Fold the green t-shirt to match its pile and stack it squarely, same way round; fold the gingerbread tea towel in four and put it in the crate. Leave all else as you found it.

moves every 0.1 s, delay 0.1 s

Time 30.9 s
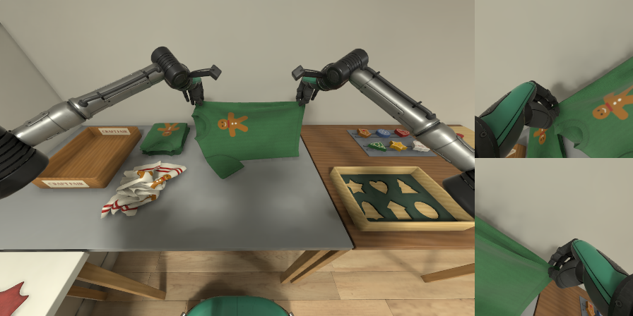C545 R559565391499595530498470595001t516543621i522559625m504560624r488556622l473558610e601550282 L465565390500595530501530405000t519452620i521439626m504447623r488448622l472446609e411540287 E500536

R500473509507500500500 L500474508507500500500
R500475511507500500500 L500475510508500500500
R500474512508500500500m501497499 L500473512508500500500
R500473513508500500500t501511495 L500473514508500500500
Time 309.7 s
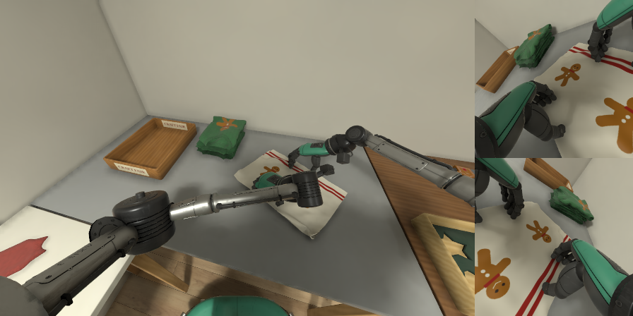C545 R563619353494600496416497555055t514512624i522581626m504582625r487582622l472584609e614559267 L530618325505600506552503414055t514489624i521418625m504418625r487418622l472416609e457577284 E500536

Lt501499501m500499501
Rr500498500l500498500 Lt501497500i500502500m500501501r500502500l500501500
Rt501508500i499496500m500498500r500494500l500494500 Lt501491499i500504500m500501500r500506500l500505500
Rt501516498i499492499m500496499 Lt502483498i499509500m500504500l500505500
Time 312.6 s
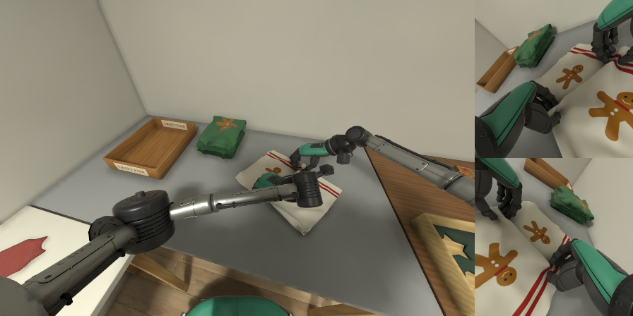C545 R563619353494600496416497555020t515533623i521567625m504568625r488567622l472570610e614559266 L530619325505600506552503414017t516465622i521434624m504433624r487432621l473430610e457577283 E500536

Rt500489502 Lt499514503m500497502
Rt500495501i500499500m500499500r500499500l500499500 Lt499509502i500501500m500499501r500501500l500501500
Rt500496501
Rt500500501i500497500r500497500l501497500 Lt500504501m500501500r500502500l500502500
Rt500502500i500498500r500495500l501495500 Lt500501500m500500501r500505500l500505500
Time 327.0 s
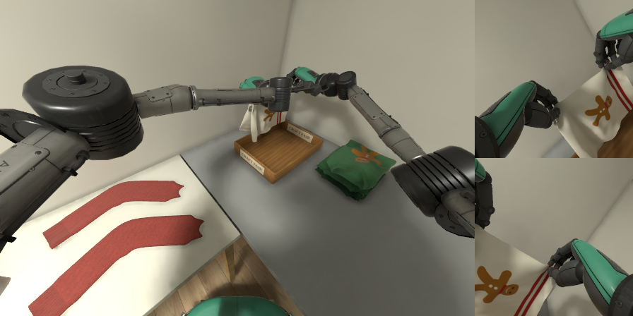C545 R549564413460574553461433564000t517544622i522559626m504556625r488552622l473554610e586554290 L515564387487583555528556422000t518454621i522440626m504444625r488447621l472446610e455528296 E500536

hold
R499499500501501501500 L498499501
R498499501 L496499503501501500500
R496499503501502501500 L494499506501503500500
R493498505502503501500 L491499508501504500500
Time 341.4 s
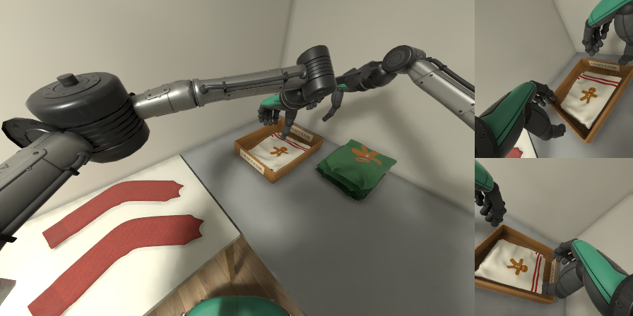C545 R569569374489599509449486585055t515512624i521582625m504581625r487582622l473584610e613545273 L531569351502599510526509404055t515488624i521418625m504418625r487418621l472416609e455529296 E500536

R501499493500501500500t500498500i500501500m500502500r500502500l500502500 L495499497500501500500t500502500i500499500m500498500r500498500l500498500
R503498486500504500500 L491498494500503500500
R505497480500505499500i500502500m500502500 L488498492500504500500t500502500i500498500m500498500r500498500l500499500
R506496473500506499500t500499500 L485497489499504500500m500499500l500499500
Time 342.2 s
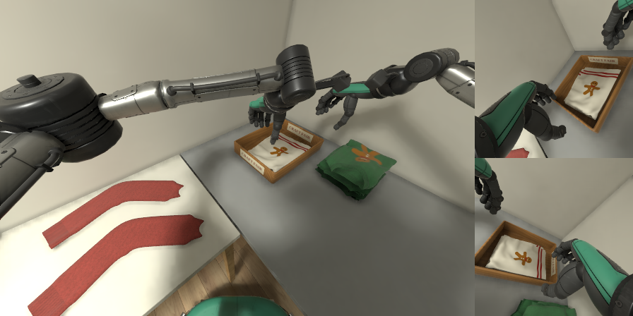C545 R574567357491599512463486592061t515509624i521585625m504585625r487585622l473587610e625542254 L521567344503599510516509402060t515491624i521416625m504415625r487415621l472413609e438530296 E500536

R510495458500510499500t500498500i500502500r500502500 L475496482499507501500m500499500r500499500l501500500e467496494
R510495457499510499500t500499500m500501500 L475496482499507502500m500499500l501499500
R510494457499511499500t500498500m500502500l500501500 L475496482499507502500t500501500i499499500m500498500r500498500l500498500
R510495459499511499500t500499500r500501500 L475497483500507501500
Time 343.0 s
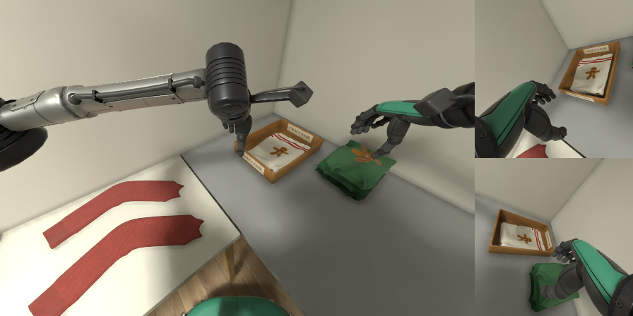C545 R582563324498599514491486599066t515506624i521587625m504588625r487588622l473587610e631527219 L501565330502600509496509401066t515494624i521412625m504412625r487412621l472410609e414530289 E500536

R506497477499505500500t500499500m500502500r500501500l499505499 L486498491500504501500t500502500m500498500r500498500l500499500
R504498484499504500500t500499500 L491498493499503501500i500499500
R503499490 L494499496m500499500
hold
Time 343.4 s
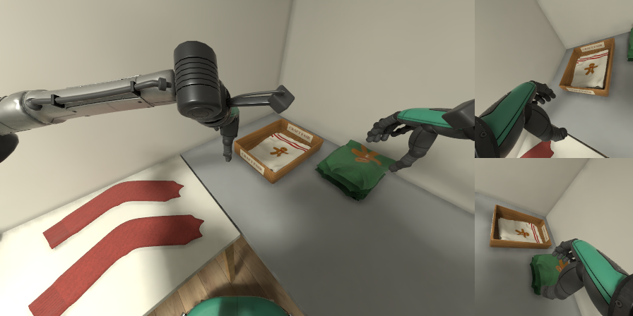C545 R585561316499599514498486599069t515505624i521588625m504589625r487589622l472591608e629525211 L496564326501600509490509401070t515496624i521411625m504411625r487410621l472409609e409530286 E500536

R501500498 L499500500500500500500
hold
hold
L500499499
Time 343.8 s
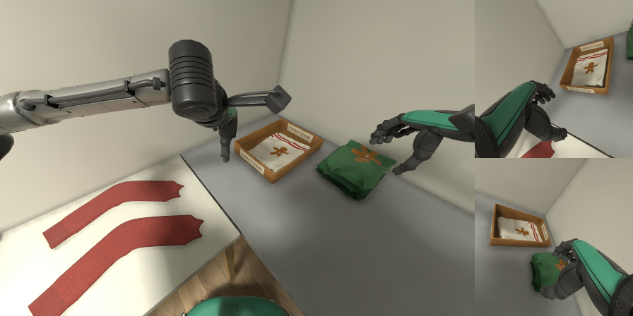C545 R585562315499599514498486599069t515505624i521588625m504589625r487589622l472592608e629525210 L496564326501600509490509401070t515496624i521411625m504411625r487410621l472409609e408530285 E500536

hold
hold
hold
hold
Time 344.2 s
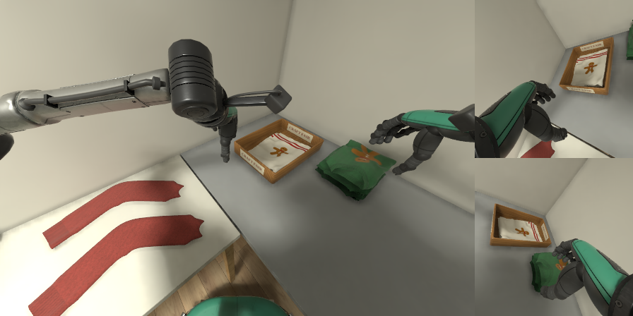C545 R585562315499599514498486599069t515505624i521588625m504589625r487589622l472592608e629525210 L496564326501600509490509401070t515496624i521411625m504411625r487410621l472409609e408530285 E500536

L500500500
hold
hold
hold
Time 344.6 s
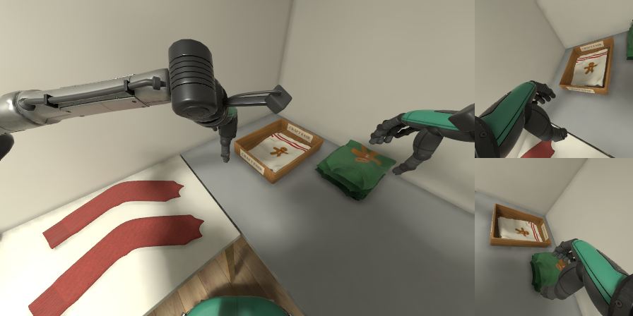C545 R585562315499599514498486599069t515505624i521588625m504589625r487589622l472592608e629525210 L496564326501600509490509401070t515496624i521411625m504411625r487410621l472409609e408530285 E500536

done
